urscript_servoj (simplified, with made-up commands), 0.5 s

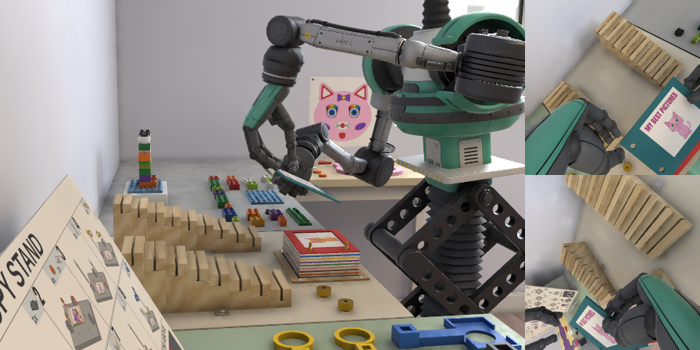R joints 9 17 -36 125 37 -52 122, 398 112 172, 11 99 10, 57 2 -82, 0, tips 16 39 124, 20 53 125, 4 51 125, -13 49 121, -28 49 110. L joints 89 69 -73 108 92 -87 25, 444 260 231, -46 1 -89, -85 28 44, 14, tips 15 -32 125, 21 -61 125, 4 -62 125, -12 -62 122, -28 -62 109. Torso joints 245. Base. Camera 664 1334 391, -17 -97 -17, -99 17 1
right: servoj([0.1537, 0.3002, -0.6348, 2.1758, 0.6382, -0.9149, 2.1276])
right: rq_move(255)
right: set_thumb([0.016, 0.039, 0.124])
right: set_index([0.020, 0.053, 0.125])
right: set_middle([0.004, 0.051, 0.125])
right: set_ring([-0.013, 0.049, 0.121])
right: set_little([-0.028, 0.049, 0.110])
left: servoj([1.5455, 1.1984, -1.2671, 1.8866, 1.6064, -1.5249, 0.4371])
left: rq_move(217)
left: set_thumb([0.015, -0.032, 0.125])
left: set_index([0.021, -0.061, 0.125])
left: set_middle([0.004, -0.062, 0.125])
left: set_ring([-0.012, -0.062, 0.122])
left: set_little([-0.028, -0.062, 0.109])
set_torso([0.245])
set_base([0.000, 0.000, 0.0000])

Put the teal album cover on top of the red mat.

right: servoj([0.1377, 0.2407, -0.6411, 2.2076, 0.5951, -1.2515, 2.3764])
right: set_thumb([0.017, 0.054, 0.118])
right: set_index([0.020, 0.043, 0.121])
right: set_middle([0.004, 0.047, 0.123])
right: set_ring([-0.012, 0.048, 0.120])
right: set_little([-0.028, 0.050, 0.110])
left: servoj([1.3727, 1.5764, -1.2955, 2.1301, 1.6052, -1.0786, 0.0503])
left: rq_move(216)
left: set_index([0.021, -0.062, 0.126])
left: set_middle([0.004, -0.062, 0.126])
left: set_little([-0.028, -0.064, 0.109])
set_base([0.000, 0.000, -0.0001])
